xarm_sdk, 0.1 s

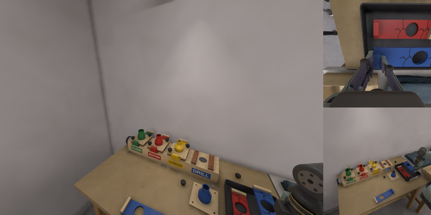R 562 -197 100, 0 1 -100, 100 0 0, 17. Base. Camera 239 42 568, 85 43 -29, 45 -89 0
arm.set_servo_cartesian([562.1, -196.7, 99.8, 179.7, -0.3, 90.1])
arm.set_gripper_position(121)
base.move(0.0, 0.0, 0.0)

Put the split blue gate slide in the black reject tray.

arm.set_servo_cartesian([559.0, -201.0, 91.6, 179.8, -0.1, 90.1])
arm.set_gripper_position(78)
base.move(-0.1, 0.0, 0.0)
